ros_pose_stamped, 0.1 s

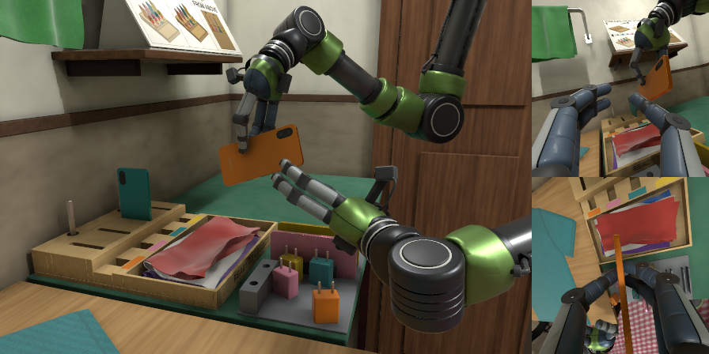R 542 8 228, 27 18 -95, -40 -87 -28, 2, tips 0 -9 145, 12 10 146, -12 10 147. L 464 142 207, 76 -52 40, -43 -86 -29, 25, tips 0 22 145, 12 -21 147, -12 -21 147. Base. Camera 467 710 350, 6 -97 -25, -100 -6 -1
right_pose: {position: {x: 0.5419, y: 0.0085, z: 0.2278}, orientation: {x: -0.961, y: 0.225, z: -0.112, w: 0.120}}
right_gripper: {position: 0.0021}
right_thumb: {thumb_x: 0.0000, thumb_y: -0.0092, thumb_z: 0.1448}
right_index: {index_x: 0.0115, index_y: 0.0099, index_z: 0.1460}
right_middle: {middle_x: -0.0115, middle_y: 0.0100, middle_z: 0.1468}
left_pose: {position: {x: 0.4643, y: 0.1417, z: 0.2073}, orientation: {x: 0.489, y: -0.244, z: 0.830, w: 0.115}}
left_gripper: {position: 0.0253}
left_thumb: {thumb_x: 0.0000, thumb_y: 0.0216, thumb_z: 0.1453}
left_index: {index_x: 0.0115, index_y: -0.0208, index_z: 0.1466}
left_middle: {middle_x: -0.0115, middle_y: -0.0207, middle_z: 0.1465}
base: {forward: 0.0000, left: 0.0000, turn_left: 0.000}

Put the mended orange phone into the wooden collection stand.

right_pose: {position: {x: 0.5615, y: 0.0177, z: 0.2381}, orientation: {x: -0.956, y: 0.240, z: -0.081, w: 0.147}}
right_gripper: {position: 0.0004}
right_thumb: {thumb_x: 0.0000, thumb_y: 0.0120, thumb_z: 0.1328}
right_index: {index_x: 0.0115, index_y: -0.0070, index_z: 0.1376}
right_middle: {middle_x: -0.0115, middle_y: -0.0087, middle_z: 0.1380}
left_pose: {position: {x: 0.4580, y: 0.0982, z: 0.1992}, orientation: {x: 0.456, y: -0.251, z: 0.846, w: 0.118}}
left_gripper: {position: 0.0250}
left_thumb: {thumb_x: 0.0000, thumb_y: 0.0209, thumb_z: 0.1452}
left_index: {index_x: 0.0115, index_y: -0.0207, index_z: 0.1466}
left_middle: {middle_x: -0.0115, middle_y: -0.0206, middle_z: 0.1465}
base: {forward: -0.0001, left: 0.0001, turn_left: 0.000}
